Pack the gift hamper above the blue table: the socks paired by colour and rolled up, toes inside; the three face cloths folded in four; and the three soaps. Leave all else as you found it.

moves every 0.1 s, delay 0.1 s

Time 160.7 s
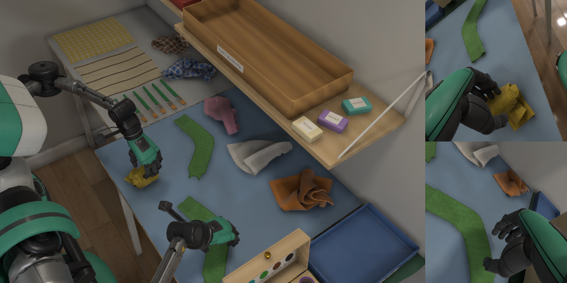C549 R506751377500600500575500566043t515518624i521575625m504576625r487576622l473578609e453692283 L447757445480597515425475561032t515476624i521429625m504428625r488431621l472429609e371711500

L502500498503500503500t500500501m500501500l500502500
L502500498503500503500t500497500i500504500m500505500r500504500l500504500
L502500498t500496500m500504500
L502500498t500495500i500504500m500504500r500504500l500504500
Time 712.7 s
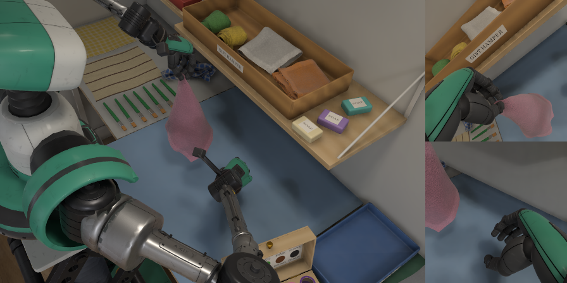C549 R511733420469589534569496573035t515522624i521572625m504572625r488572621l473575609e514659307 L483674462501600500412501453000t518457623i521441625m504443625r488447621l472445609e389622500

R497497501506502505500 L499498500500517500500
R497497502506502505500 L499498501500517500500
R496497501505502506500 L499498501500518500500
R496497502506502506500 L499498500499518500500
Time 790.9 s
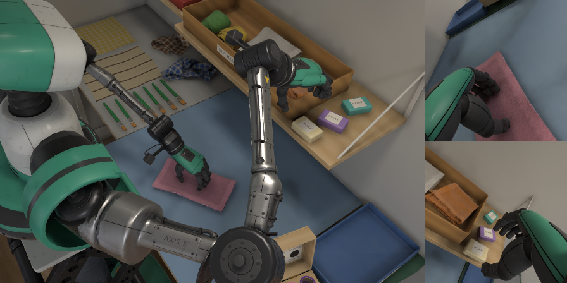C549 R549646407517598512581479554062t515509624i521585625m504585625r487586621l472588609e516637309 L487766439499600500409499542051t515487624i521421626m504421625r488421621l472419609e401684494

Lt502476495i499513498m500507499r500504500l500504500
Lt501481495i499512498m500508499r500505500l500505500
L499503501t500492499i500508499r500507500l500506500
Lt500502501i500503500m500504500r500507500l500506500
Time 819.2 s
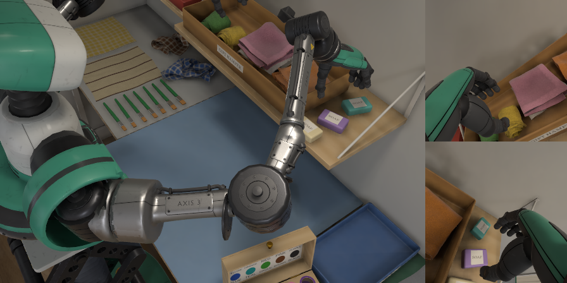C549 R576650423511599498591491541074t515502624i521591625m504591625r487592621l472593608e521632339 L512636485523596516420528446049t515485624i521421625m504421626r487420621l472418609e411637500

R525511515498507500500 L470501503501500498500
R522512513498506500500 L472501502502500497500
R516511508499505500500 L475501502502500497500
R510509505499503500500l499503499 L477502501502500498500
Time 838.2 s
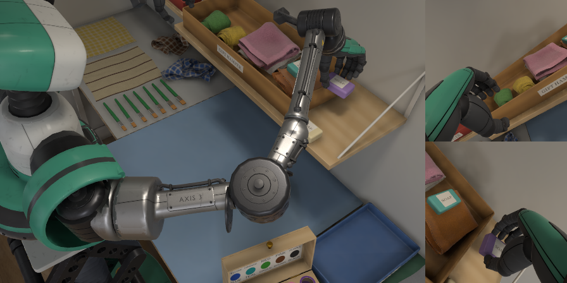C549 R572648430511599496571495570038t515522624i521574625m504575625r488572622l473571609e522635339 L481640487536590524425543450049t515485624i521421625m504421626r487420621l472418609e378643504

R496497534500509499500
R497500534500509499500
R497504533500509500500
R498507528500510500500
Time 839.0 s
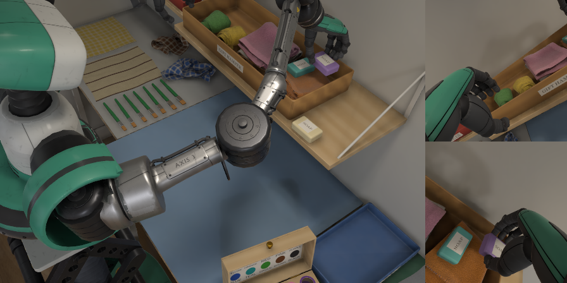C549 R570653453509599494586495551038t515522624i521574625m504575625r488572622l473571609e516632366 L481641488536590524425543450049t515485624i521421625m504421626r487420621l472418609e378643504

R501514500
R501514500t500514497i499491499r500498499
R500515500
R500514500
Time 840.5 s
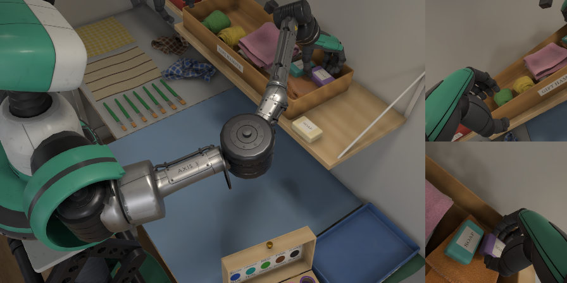C549 R570664453510599494586495551038t515522624i521574626m504575625r487571621l473571609e518636364 L481641487536590524425543450049t515485624i521421625m504421626r487420621l472418609e378643504

R499503500
R499504500
R499504500
R500504500
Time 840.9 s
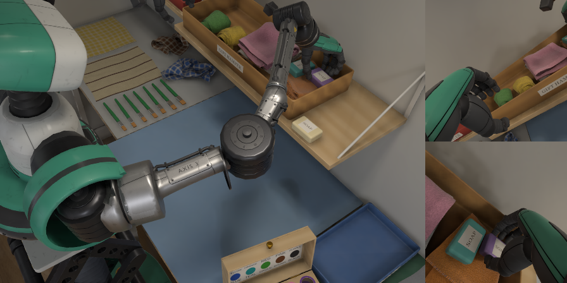C549 R570665453510599493586495551038t515522624i521574626m504575625r487571621l473571609e518637364 L481640487536590524425543450049t515485624i521421625m504421626r487420621l472418609e378643504

R500499500r500501500
hold
hold
hold
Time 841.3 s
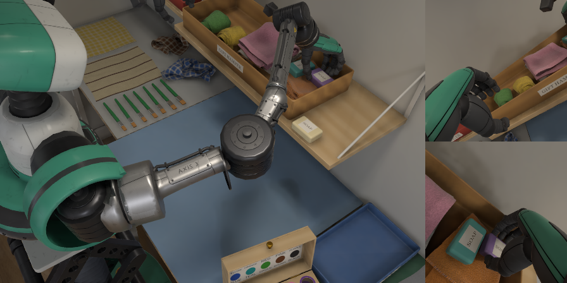C549 R570665453510599493586495552038t514522624i521574626m504575626r487572621l473571609e518637364 L481641487536590524425543450049t515485624i521421625m504421626r487420621l472418609e378643504

R500500499
hold
Rt501512497i500491498
Rt501506499i500496499m500498499
Rt500499500i500501500m500501500
Rt500499500r500501500l500501500
Rt500498500i500502500m500502500r500502500l500502500
Rt500498500i500502500m500502500r500503500l500503500
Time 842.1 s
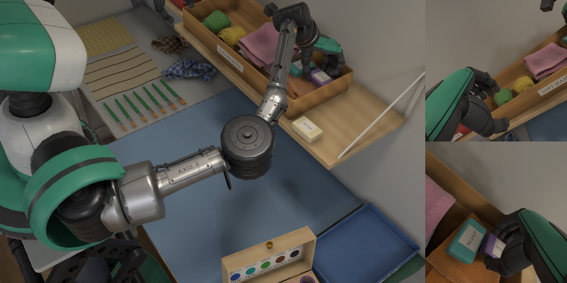C549 R570665453510599493586495552041t514520624i521575626m504576626r487572621l473571609e518637364 L481640487536590524425543450049t515485624i521421625m504421626r487420621l472418609e378643504

Rt500499500i500501500m500501500
Rt500496500i500503500m500503500r500506500l500507500
Rm500502500l500508500
Ri500502500m500501500r500503501
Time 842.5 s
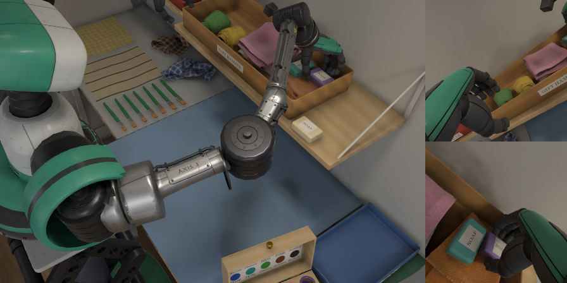C549 R570665453510599493586495551045t514518624i521578626m504578626r487576621l473575609e518637364 L481640487536590524425543450049t515485624i521421625m504421626r487420621l472418609e378643504

Rm500499500r500501501
hold
Ri500499500
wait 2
R500498500t501499501
R500495500i500501500m500501500r500501500l499501500
R499491500t501499500
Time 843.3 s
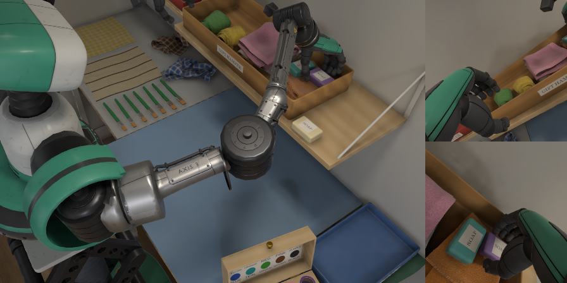C549 R570665453510599493586495551049t514515624i521579626m504579626r487579622l473581609e518637364 L481640487536590524425543450049t515485624i521421625m504421626r487420621l472418609e378643504

R499488500t500499500i500502500r500502500l500501500
R500485500m500501500r500501500l500501500
R499482500t500498500m500501500r500501500l500501500
R497479496501499500500l500501500
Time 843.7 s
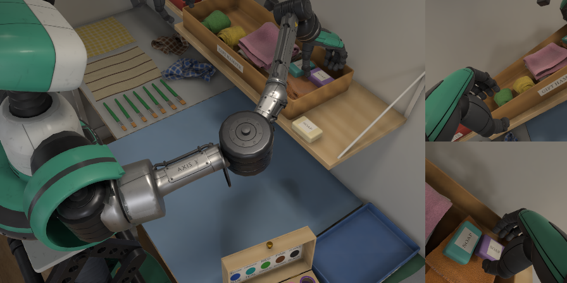C549 R570659453510599493586495551052t515514625i521580626m504580626r487581622l473583609e517634365 L481640487536590524425543450049t515485624i521421625m504421626r487420621l472418609e378643504

R495477491i500501500m500501500r500501500l500501500
R493481486
R491489483
R492495477500499500500
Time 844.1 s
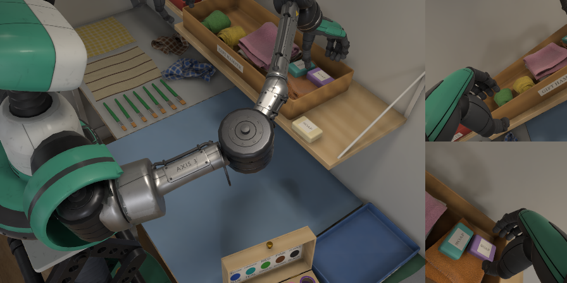C549 R568651449510599494585495552054t515513625i521581626m504581626r487582622l473584609e518632360 L481640487536590524425543450049t515485624i521421625m504421626r487420621l472418609e378643504

R493498471t500499500m500501500r500501500
R493499468499498500500e506500465
R493500467
R492500468500499501500
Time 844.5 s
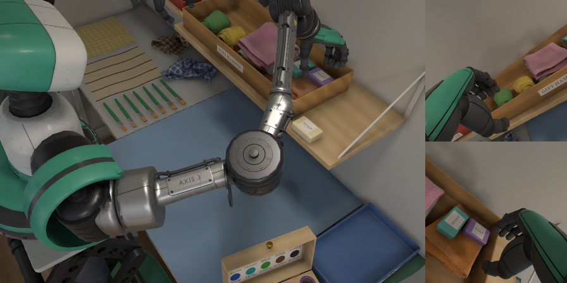C549 R565650439511599494584494554055t515512625i521581626m504582626r487582622l473584609e521632350 L481641488536590524425543450049t515485624i521421625m504421626r487420621l472418609e378643504

R491501469500499501500
R491503469
R491506469500499501500
R491508471500498501500
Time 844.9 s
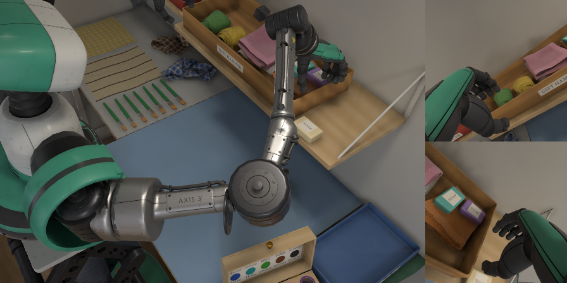C549 R561651424511599495583494555055t515512625i521581626m504582626r487582622l473584609e522635332 L481640487536590524425543450049t515485624i521421625m504421626r487420621l472418609e378643504

R492509475
R494509484499499500500
R496510491
R497512496
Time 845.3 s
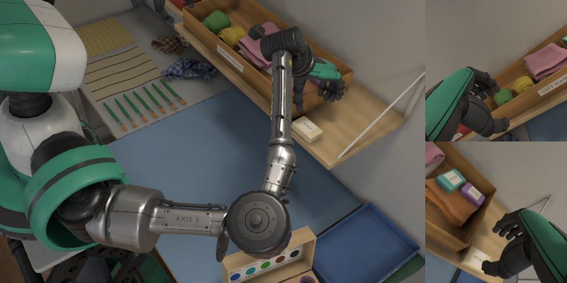C549 R559654415511599495582494557055t515512625i521581626m504582626r487582622l473584609e521638324 L481640487536590524425543450049t515485624i521421625m504421626r487420621l472418609e378643504

R498514498
R499516498
R499517498
R499514499
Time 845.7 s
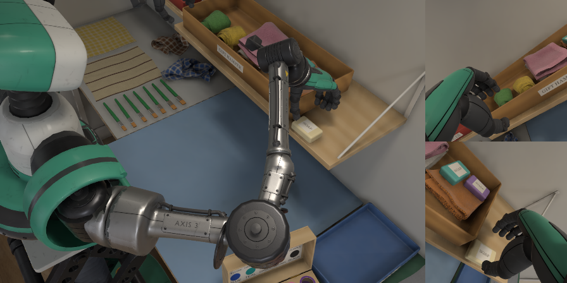C549 R558661414511599494582494557055t515512625i521581626m504582626r487582622l473584609e520641321 L481641487536590524425543450049t515485624i521421625m504421626r487420621l472418609e378643504

R499511500
R500506500
hold
hold
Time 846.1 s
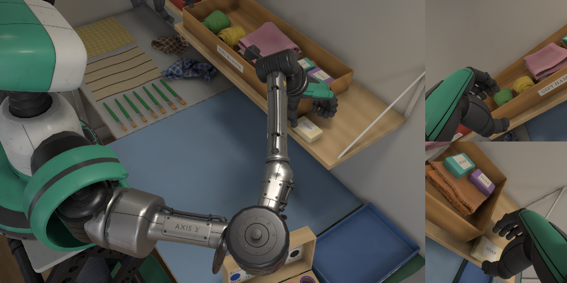C549 R558665413511599494582495557055t515512625i521581626m504582626r487582622l473584609e520642320 L481640487536590524425543450049t515485624i521421625m504421626r487420621l472418609e378643504

R499501499
R499503499t500501500m500499500r500499500
R499505500
R499507500500500501500
R499508500e499498497
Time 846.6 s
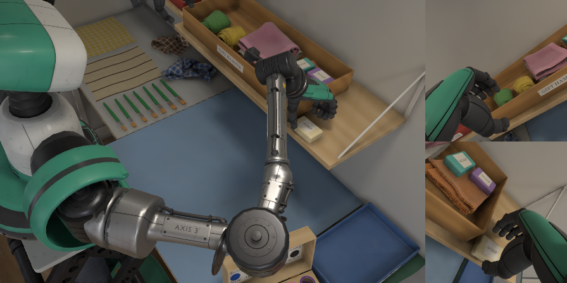C549 R557667413510599494582495557054t515512625i521581626m504581626r487582622l473584609e520643320 L481640487536590524425543450049t515485624i521421625m504421626r487420621l472418609e378643504

R499509500e499498497
R499507500e500502499
R500506500e500504499
R501502500
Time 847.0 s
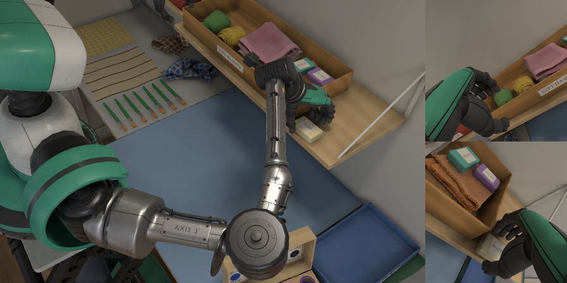C549 R557671413510599494582495557054t515512625i521581626m504581626r487582622l473584609e520644319 L481641487536590524425543450049t515485624i521421625m504421626r487420621l472418609e378644504

hold
hold
hold
Rt500502500i500497500m500497500r500497500l500498500
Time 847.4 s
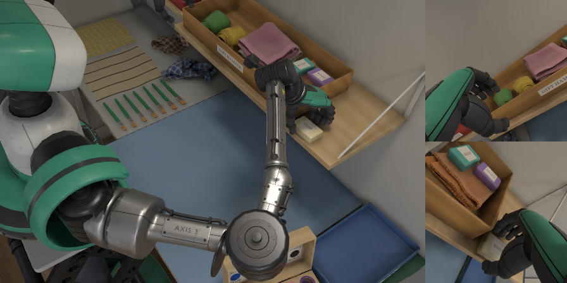C549 R557671413510599494582495557054t515513625i521581626m504581626r487581622l473584609e520643319 L481640487536590524425543450049t515485624i521421625m504421626r487420621l472418609e378643504

Rt500503500i500498500m500499500l500497500
Rt500508499i500496499m500498499l500497500
Rt500501500i500499500m500499500
Rt500505500i500496500m500497500r500497500l500497500
Rt500501500i500498500m500498500l500498500
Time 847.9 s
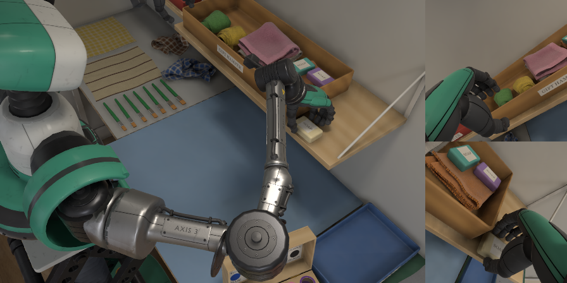C549 R557671413510599494582495557046t515518624i521578625m504579625r487579622l473581609e520643319 L481640487536590524425543450049t515485624i521421625m504421626r487420621l472418609e378643504

Rt500503500m500499500l500498500
Rt500499500m500498500
Rt500502500i500497500m500497500r500497500l500498500
Rt500503500i500498500m500499500l500497500
Rt500509499i500496500m500499500r500495500l500495500
Rt501514497i500494499m500498499
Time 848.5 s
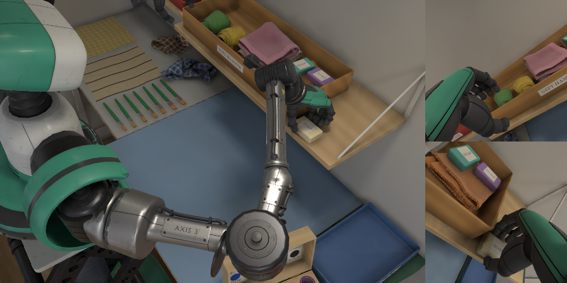C549 R557671413510599494582495557040t515520625i521574625m504575625r487574622l473576609e520643319 L481640487536590524425543450049t515485624i521421625m504421626r487420621l472418609e378643504

Rt501514497i500493499m500497499r500497499
Rt500514497i500491498m500495499r500497499l500497500
hold
hold
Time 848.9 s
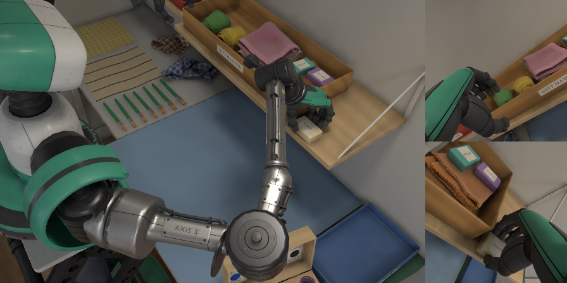C549 R557671413510599494582495557038t516521624i521574625m504574625r487573622l473571609e520643319 L481640487536590524425543450049t515485624i521421625m504421626r487420621l472418609e378643504

hold
Rm500497499
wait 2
R499497500
R499494500
R500489500
R500486500500500499500
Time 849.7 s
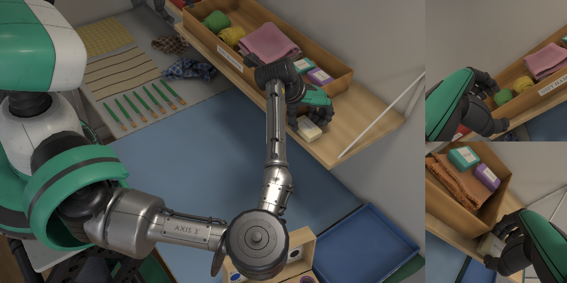C549 R557669413510599494582495557038t516521624i521574625m504574625r487572622l473571609e520642319 L481640487536590524425543450049t515485624i521421625m504421626r487420621l472418609e378643504

R499483500
R499481500
R500478501
R500475502
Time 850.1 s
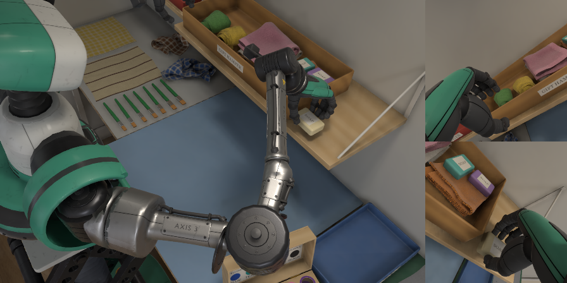C549 R557662413510599494582495557038t516521624i521574625m504574625r487572621l473571609e520640321 L481640487536590524425543450049t515485624i521421625m504421626r487420621l472418609e378643504

R500473504t499514497r501498500
R500475506
R500480509
R501486514500501500500
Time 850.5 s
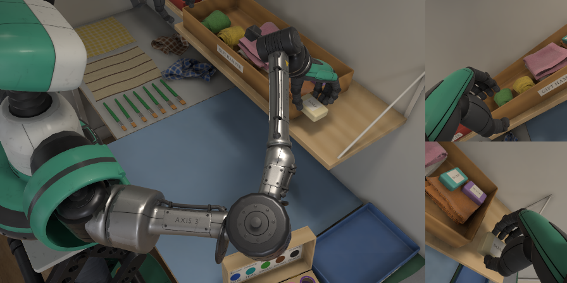C549 R557653415510599495582495557038t515522624i521574625m504574625r488572622l473571609e521637325 L481640487536590524425543450049t515485624i521421625m504421626r487420621l472418609e378643504

R501491523
R500493530500502499500e501488528
R499495533e500489530
R499497533
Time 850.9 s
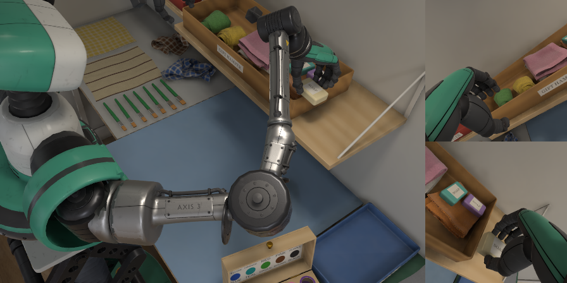C549 R557648424510599494583495555038t515522624i521574625m504574625r488572622l473571609e521633334 L481640487536590524425543450049t515485624i521421625m504421626r487420621l472418609e378643504

R499501533
R500504532
R501507529
R501509524
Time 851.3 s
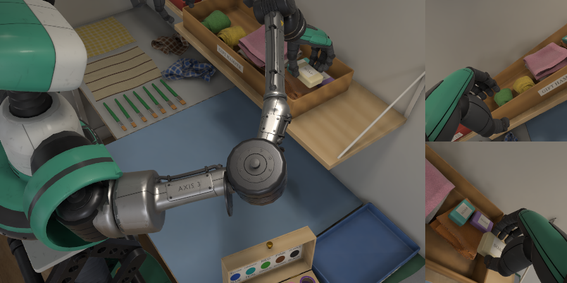C549 R557649439510599494583495555038t515522624i521574625m504575625r488572622l473571609e520632350 L481640487536590524425543450049t515485624i521421625m504421626r487420621l472418609e378643504

R500510515
R500510506
R501511502
R501513500
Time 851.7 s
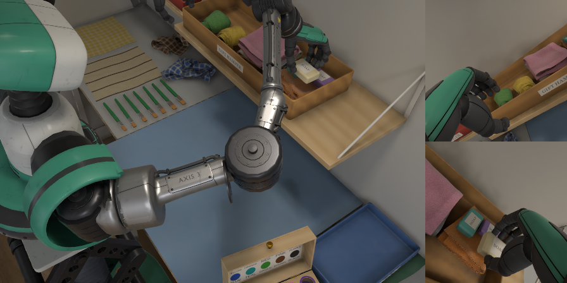C549 R557653445510599494583495555038t515522624i521574625m504575625r488572622l473571609e520633353 L481641488536590524425543450049t515485624i521421625m504421626r487420621l472418609e378643504

R501514500
R501514501
R500513501
R500510500
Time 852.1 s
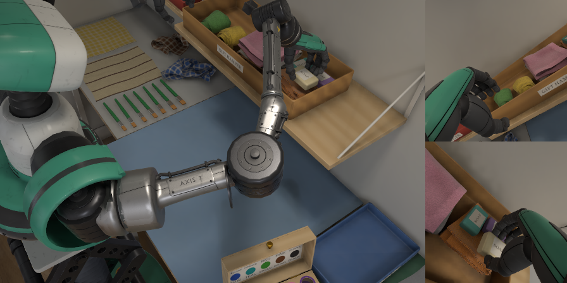C549 R558659445511599494583494555038t515522624i521574625m504575625r488572622l473571609e521636353 L481640487536590524425543450049t515485624i521421625m504421626r487420621l472418609e378643504

R500505499
hold
hold
hold
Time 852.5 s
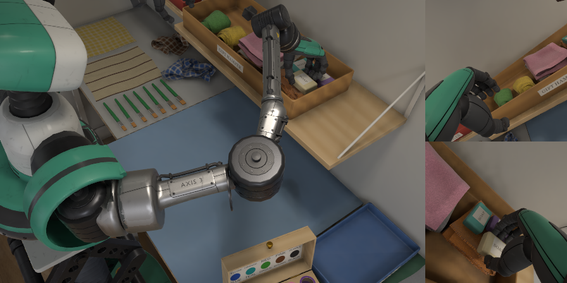C549 R558662445511599494583494555038t515522624i521574625m504575625r488572622l473571609e521637352 L481640487536590524425543450049t515485624i521421625m504421626r487420621l472418609e378643504

R500500500
R500502500
R500504500e500499500
R500504500e500499499
R500504500t501514497e500499499
R499504500500500501500
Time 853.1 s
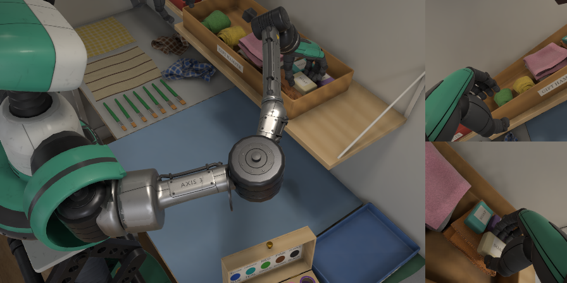C549 R558663445511599494583494555038t515522624i521574625m504575625r488572622l473571609e521637352 L481640487536590524425543450049t515485624i521421625m504421626r487420621l472418609e378643504

R499504500
R500504500
R500504500
R500505500
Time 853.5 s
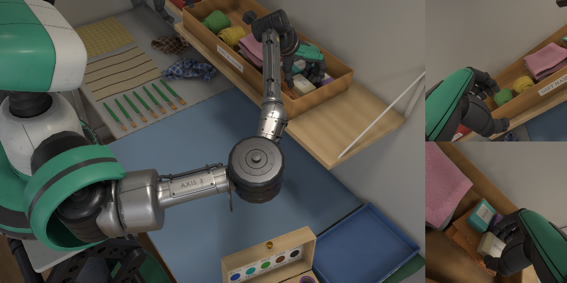C549 R558665445510599494583495555038t515522624i521574625m504574625r488572622l473571609e521637352 L481641487536590524425543450049t515485624i521421625m504421626r487420621l472418609e378643504

R500499500
hold
hold
hold
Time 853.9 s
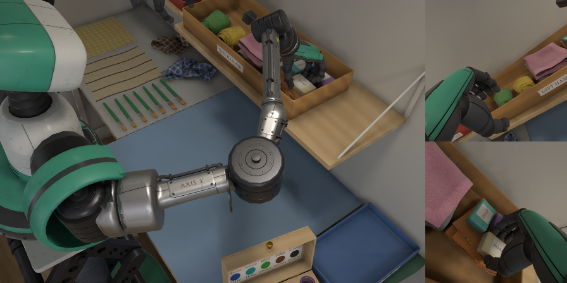C549 R558665445510599494583495555038t515522624i521574625m504574625r488572622l473571609e521637352 L481640487536590524425543450049t515485624i521421625m504421626r487420621l472418609e378643504

hold
hold
Rt500508499i500495500m500498500r500499500
Rt500501500i500499500m500499500r500499500
Rt500499500i500501500m500501500r500501500l500501500
